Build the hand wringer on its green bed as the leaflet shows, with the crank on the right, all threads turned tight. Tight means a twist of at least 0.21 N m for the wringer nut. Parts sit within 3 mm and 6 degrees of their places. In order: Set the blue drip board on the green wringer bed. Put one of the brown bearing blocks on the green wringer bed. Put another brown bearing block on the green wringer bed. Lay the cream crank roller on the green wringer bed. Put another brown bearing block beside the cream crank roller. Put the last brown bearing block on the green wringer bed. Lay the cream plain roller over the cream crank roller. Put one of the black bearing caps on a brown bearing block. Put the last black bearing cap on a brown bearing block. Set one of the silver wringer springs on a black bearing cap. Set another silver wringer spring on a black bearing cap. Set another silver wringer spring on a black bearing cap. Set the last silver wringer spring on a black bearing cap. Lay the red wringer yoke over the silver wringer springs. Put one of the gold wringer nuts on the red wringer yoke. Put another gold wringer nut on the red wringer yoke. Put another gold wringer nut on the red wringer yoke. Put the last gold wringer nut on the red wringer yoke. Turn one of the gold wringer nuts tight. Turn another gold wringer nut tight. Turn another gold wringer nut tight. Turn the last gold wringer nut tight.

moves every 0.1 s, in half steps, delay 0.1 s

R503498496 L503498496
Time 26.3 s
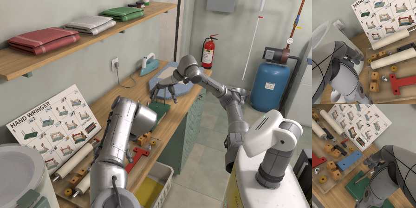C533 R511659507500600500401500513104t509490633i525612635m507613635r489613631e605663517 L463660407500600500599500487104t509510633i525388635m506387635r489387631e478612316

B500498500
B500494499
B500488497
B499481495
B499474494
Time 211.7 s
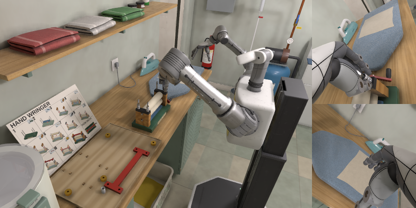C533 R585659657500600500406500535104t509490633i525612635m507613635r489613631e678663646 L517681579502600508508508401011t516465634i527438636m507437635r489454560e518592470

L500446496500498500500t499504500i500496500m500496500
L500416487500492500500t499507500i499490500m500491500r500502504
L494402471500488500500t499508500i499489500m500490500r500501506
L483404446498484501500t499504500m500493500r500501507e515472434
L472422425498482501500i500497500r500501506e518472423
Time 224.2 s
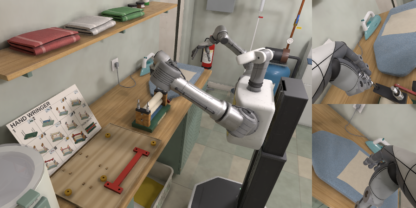C533 R585659657500600500406500535104t509490633i525612635m507613635r489613631e678663646 L503668585502599510534509406008t517462634i526439636m507436635r489454560e510604467

L501512497t500485495
L501510497t500485495
L501510497t500485495
L501510497t500485495
L501510497t500485495
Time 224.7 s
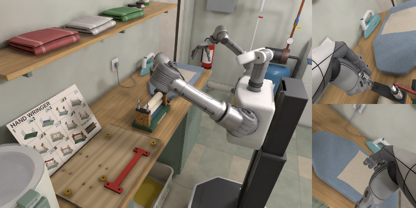C533 R585659657500600500406500535104t509490633i525612635m507613635r489613631e678663646 L503670585502599510534509406007t517462634i526439636m506437635r489454560e509606467

L501508497t500485495e500502504
Lt500485495i497510496
Lt500486495
L501498497t500486495
Lt500486495
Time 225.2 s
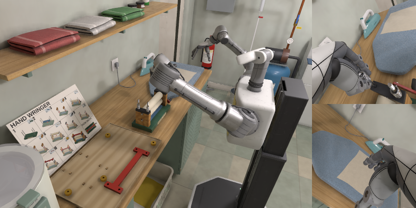C533 R585659657500600500406500535104t509490633i525612635m507613635r489613631e678663646 L503672585501599510534509406007t517461634i526438636m506437635r489454560e509606468

Lt500486496
Lt500486495
Lt500486495
Lt499485495
L503500496t499486495
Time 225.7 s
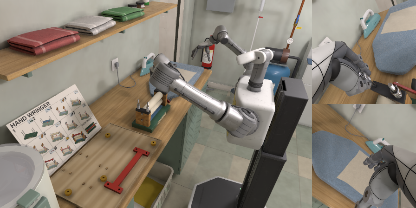C533 R585659657500600500406500535104t509490633i525612635m507613635r489613631e678663646 L503672585502599510534509406007t517462634i526438636m506437635r489454560e509606468

Lt499486495
L502502495501500497500t499486495
L499498498t499486495
L498498496t499486495
L500498496t499486495
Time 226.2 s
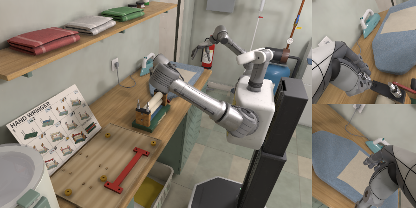C533 R584659657500600500406500535104t509490633i525612635m507613635r489613631e678663646 L503672584503599510534509406008t517462634i526438636m506438635r489454560e509606467

L501500493t499485495m501504498
L502502495t499486495
L501502497t498486495
Lt498486496m500505498
Lt498486496
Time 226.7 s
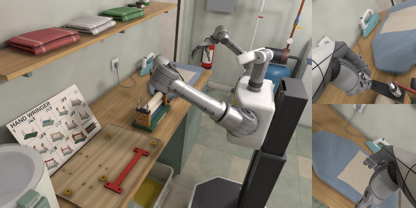C533 R585659657500600500406500535104t509490633i525612635m507613635r489613631e678663646 L503673584503599510534509406008t517462634i526438636m507437635r489454560e508607467

Lt498486496
Lt498485495
Lt498485495
Lt498486495
L502498495t498486495
Lt498486495
Lt498486495
